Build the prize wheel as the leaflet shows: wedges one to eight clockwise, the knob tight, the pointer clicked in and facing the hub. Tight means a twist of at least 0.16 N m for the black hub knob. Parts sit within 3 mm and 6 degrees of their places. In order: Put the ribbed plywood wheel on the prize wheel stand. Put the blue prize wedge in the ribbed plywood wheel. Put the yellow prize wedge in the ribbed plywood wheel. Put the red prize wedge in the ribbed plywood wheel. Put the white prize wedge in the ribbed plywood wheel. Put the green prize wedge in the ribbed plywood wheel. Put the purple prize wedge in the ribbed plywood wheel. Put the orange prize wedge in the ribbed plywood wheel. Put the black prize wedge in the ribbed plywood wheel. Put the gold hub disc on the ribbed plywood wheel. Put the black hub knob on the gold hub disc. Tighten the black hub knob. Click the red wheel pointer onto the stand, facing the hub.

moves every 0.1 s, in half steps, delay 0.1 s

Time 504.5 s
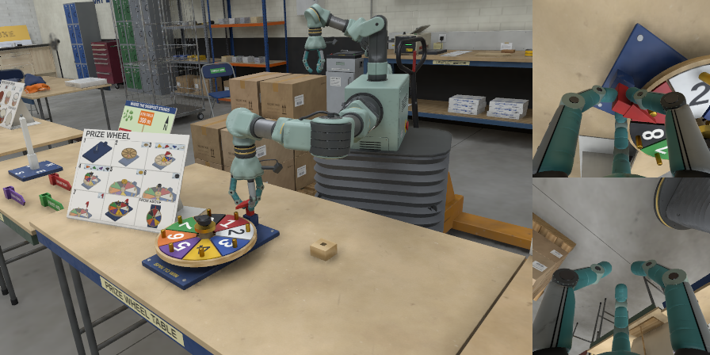C520 R558564779500600500448500415030t500477647i520512647m480512647e621534765 L485626545500600500529500404014t500516644i512493643m486492644e538565499

L502486499t500500499i500500501m501500500
Lt500501500i501499500m499499500e499484504
L502486499t500502500i502499500m498499500
L502484499t500502500i502499499m497499500
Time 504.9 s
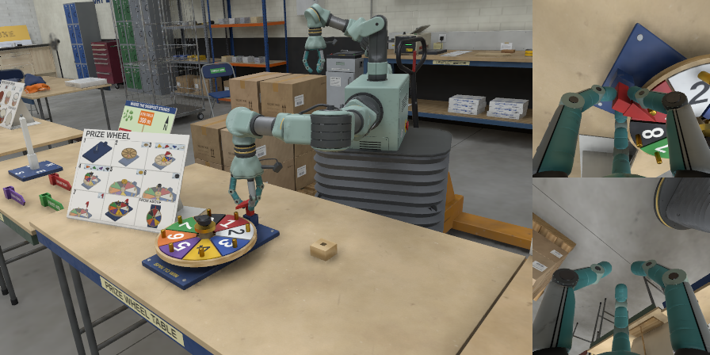C520 R558564780500600500448500415030t500477647i520512647m480512647e621534765 L485626545499600500529500404019t500519645i514492645m485491645e539562500

L502478500t500509500i509495500m491496500
L504472501t500520500i520488501m482491500
L504466501t500527500i523487502m478488500
L504454499t500518501i517490502m484491501
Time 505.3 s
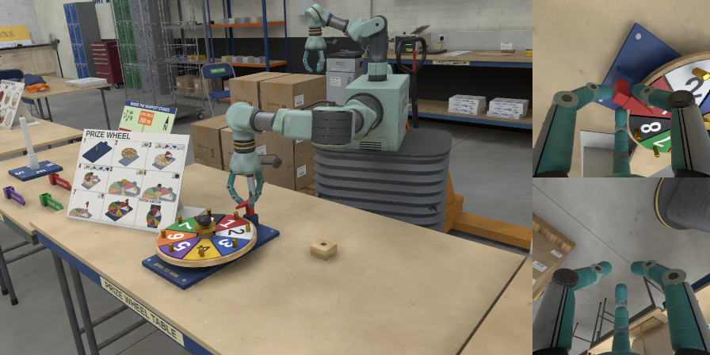C520 R559564780500600500448500415030t500477647i520512647m480512647e621534765 L485622545499600500529500404038t500529646i522487645m477486646e539560500

L504440499t500507501
L504422499
L504406499t500499500
L506404501
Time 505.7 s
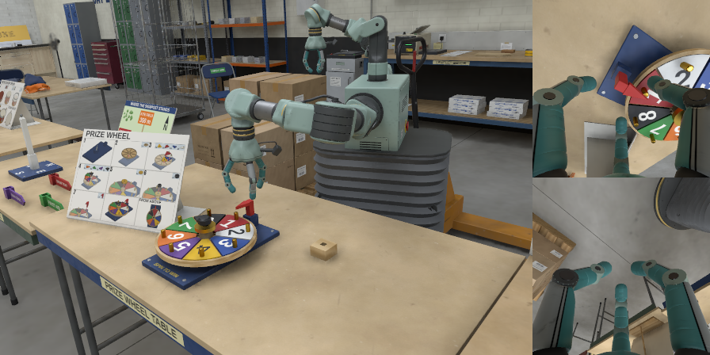C520 R558564780500600500448500415030t500477647i520512647m480512647e621534765 L485610545499600500529500404074t500546647i539478647m461478646e539556501

L508412502e499460512
L513436505
L519462507
L519484505
